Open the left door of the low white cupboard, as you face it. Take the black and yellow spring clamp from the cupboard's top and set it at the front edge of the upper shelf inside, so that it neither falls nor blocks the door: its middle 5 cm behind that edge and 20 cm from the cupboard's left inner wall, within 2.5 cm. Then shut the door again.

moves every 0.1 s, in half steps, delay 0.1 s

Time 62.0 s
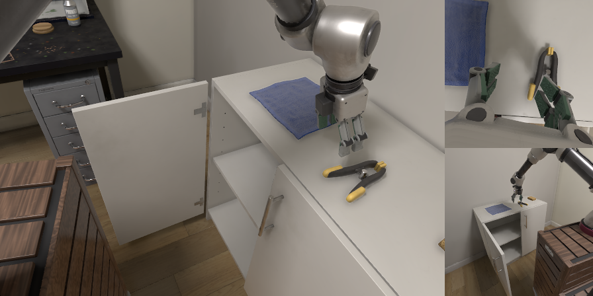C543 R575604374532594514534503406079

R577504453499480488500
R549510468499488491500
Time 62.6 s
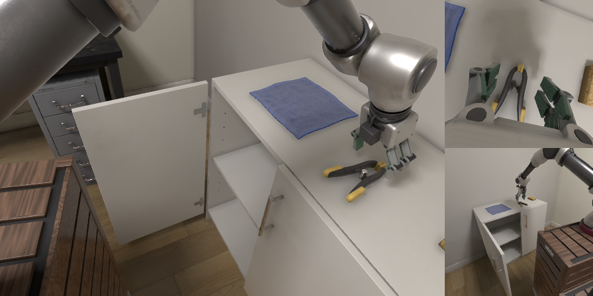C543 R590607365536591519546500411079

hold
hold
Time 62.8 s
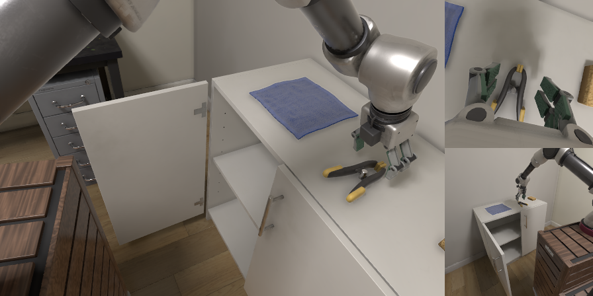C543 R590607365536591519545500411079

hold
R497496502
hold
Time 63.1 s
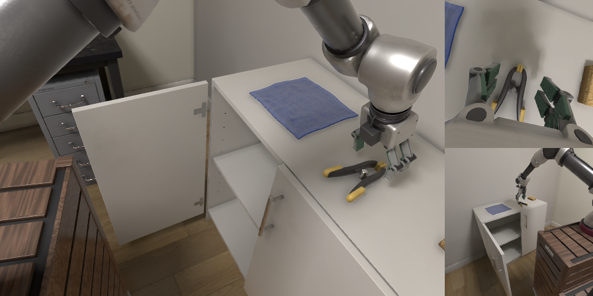C543 R590607366536591519545500411079

R497496502
hold
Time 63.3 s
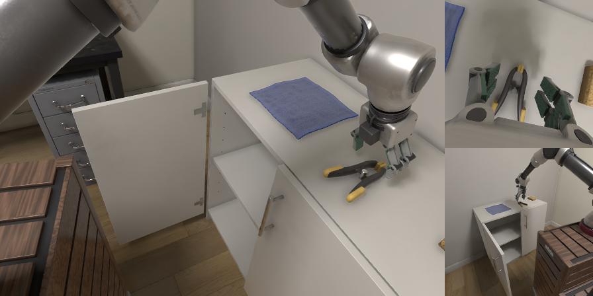C543 R590607366536591519545500411079

hold
R500504500
R500514500
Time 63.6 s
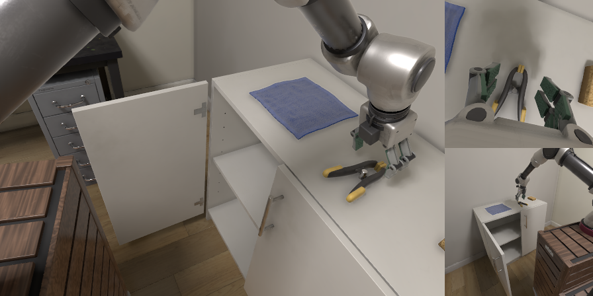C543 R590607366536591519545500411079

R502526499
R502534499
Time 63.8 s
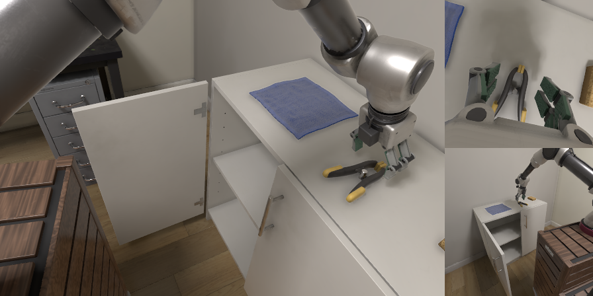C543 R590608366536591519545500411079

R500536500
R498528501
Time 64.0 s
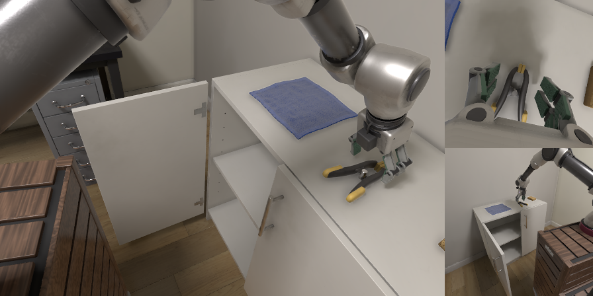C543 R590613366536591518545500411079

R497518500
R499510498500502500460
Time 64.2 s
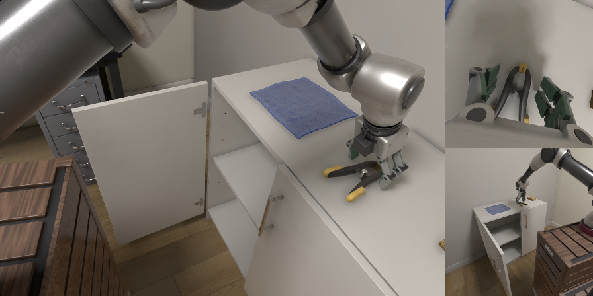C543 R590615366536591518545500411079

R499504498500502500460
R499502498500500500460
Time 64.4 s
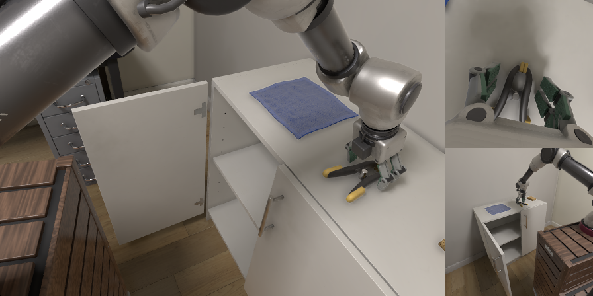C543 R590617366536591518545500411079

hold
R499498498500500500460
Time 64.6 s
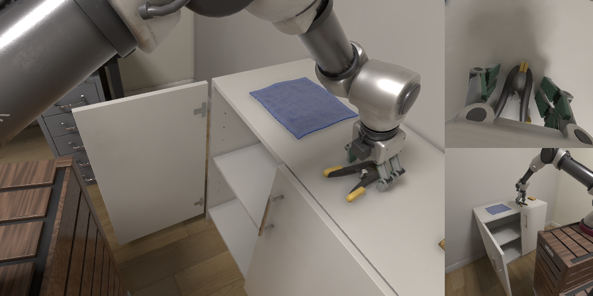C543 R590618366536591518545500411066

R497496500500500500460
R498496501500500500490
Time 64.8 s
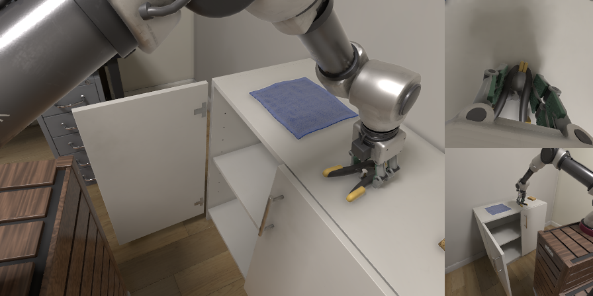C543 R590618366536592518545500411052

R498496501500500500490
R499496498502500499490
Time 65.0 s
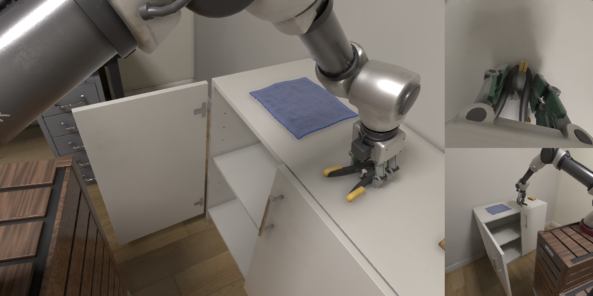C543 R590618366536592518545500411051

hold
hold
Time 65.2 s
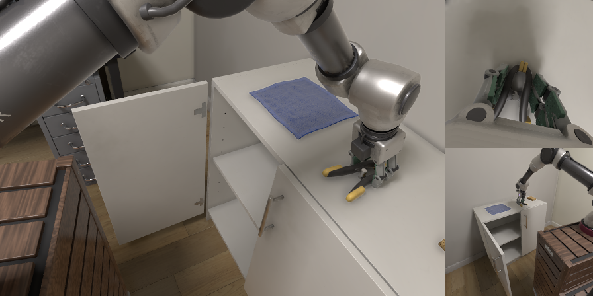C543 R590618366536591518545500411051

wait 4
R500498497
hold
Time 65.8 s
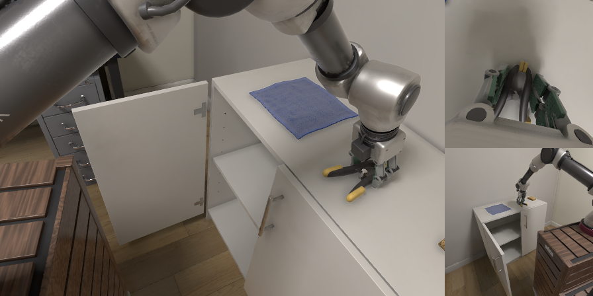C543 R590618366536591519545500411051

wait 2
R499492498
R499486498
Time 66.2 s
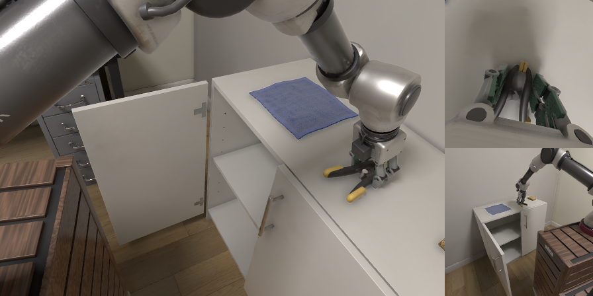C543 R590618366536591519545500411051

R494472499500500500500
R487462499498500501500
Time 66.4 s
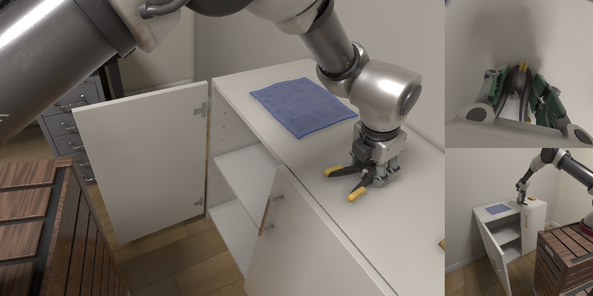C543 R590617366536591519545500411051

R461448500495500503500
R434442500493500505500
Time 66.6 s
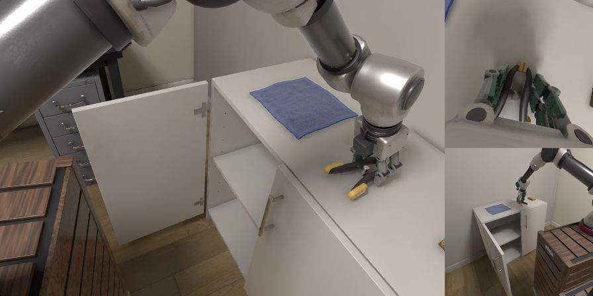C543 R589613366536592518545500411051

R408442498492502506500
R393456494490502507500
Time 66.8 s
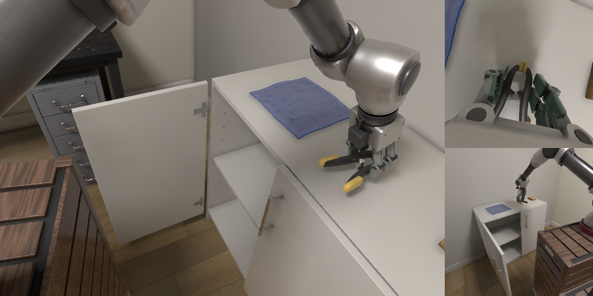C543 R581607366535592516545499411051

R382466492489502508500
R379472492487502506500
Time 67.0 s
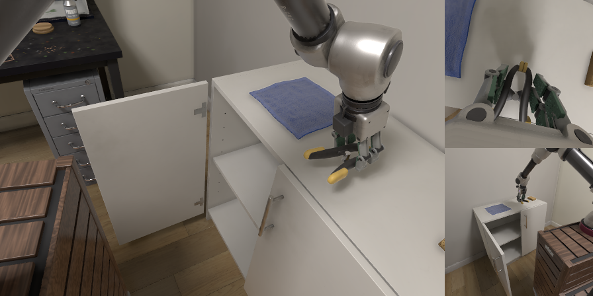C543 R570603366533594512544496410051

R378478493487502506500
R377486496490502507500
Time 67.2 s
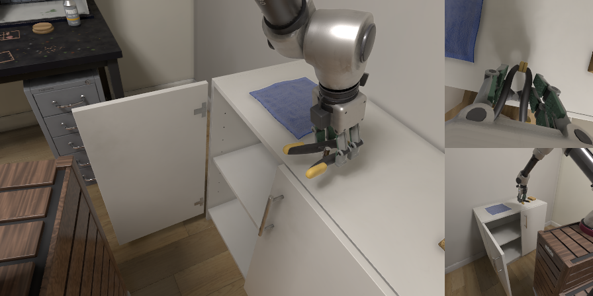C543 R558601365531595508543493410051

R377496499490502507500
R379508502489502505500
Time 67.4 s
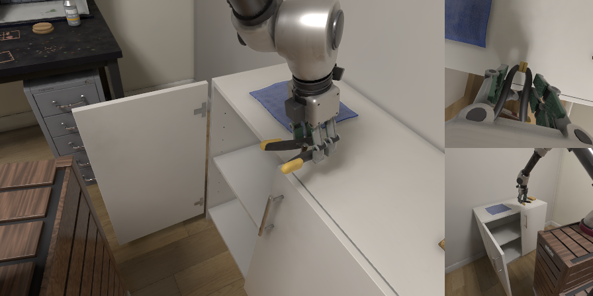C543 R546600365529596505543491410051

R389528512490502502500
R402552520490502502500
